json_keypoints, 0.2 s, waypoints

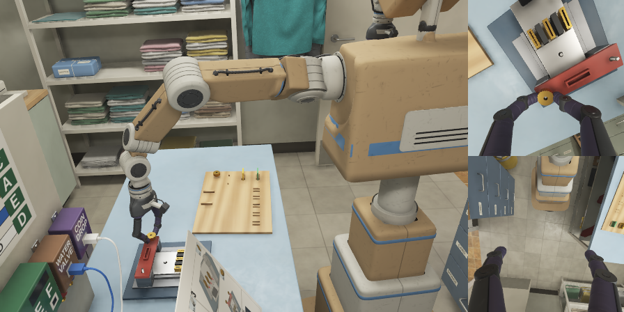R 343 -50 393, 0 0 -100, 0 100 0, 126, tips 0 -74 146, 0 74 147. L -5 720 76, 0 0 -100, -83 56 0, 19, tips 0 18 146, 0 -18 146. Base. Camera -816 527 780, 86 -6 -50, -10 -99 -5
{"right": {"points": [343.2, -49.4, 513.1, 342.9, -122.8, 393.3, 342.9, 23.3, 392.9], "thumb": [0.0, -74.4, 146.1], "index": [0.0, 73.6, 146.7]}, "left": {"points": [-4.4, 720.4, 196.3, -20.7, 731.2, 76.3, 11.7, 709.4, 76.3], "thumb": [0.0, 17.6, 146.0], "index": [0.0, -18.1, 146.4]}, "base": [0.0, 0.0, 0.000]}

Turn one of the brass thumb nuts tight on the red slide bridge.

{"right": {"points": [343.2, -49.8, 513.1, 343.0, -123.0, 393.2, 343.0, 23.1, 393.0]}, "left": {"points": [-3.9, 720.4, 196.4, -10.2, 730.2, 76.4, 2.0, 710.3, 76.4], "thumb": [0.0, -10.5, 131.2], "index": [0.0, 19.6, 124.6]}}
